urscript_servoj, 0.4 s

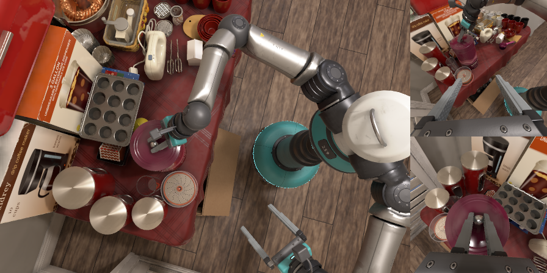R joints 109 59 -94 103 -110 76 56, 536 -274 268, 63 -11 -77, -17 -98 0, 22. L joints 78 43 -34 107 -71 90 -17, 382 52 368, 14 -74 -66, -99 -12 -7, 80. Torso joints 138. Camera 447 -111 1100, -7 -13 -99, -87 50 0
servoj([1.8970, 1.0328, -1.6424, 1.7991, -1.9242, 1.3292, 0.9746]) # right
rq_move(184) # right
servoj([1.3610, 0.7550, -0.6017, 1.8760, -1.2399, 1.5661, -0.2889]) # left
rq_move(0) # left
set_torso([0.138])

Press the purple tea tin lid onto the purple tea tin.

servoj([1.8529, 1.0430, -1.6562, 1.8181, -1.9632, 1.2931, 1.0010]) # right
rq_move(255) # right
servoj([1.3620, 0.7511, -0.6049, 1.8682, -1.2425, 1.5673, -0.2927]) # left
